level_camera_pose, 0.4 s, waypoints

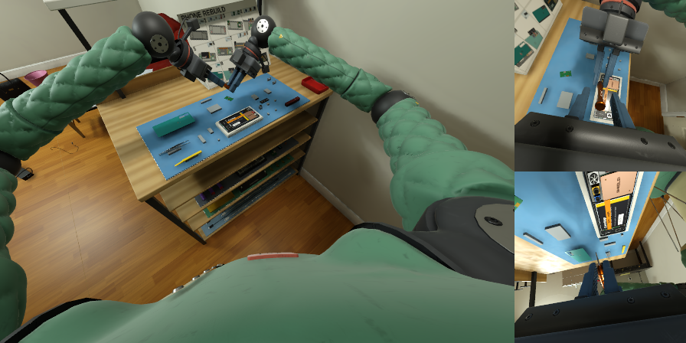R -99 365 619, -58 67 -46, 62 0 -78, 12. L -138 320 587, 52 74 42, 62 0 -78, 38. Base. Camera 506, 0 83 55, 100 0 0
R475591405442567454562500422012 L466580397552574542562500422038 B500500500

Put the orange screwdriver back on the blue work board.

R477592407442570458557498418000 L459571391553574542562500422038
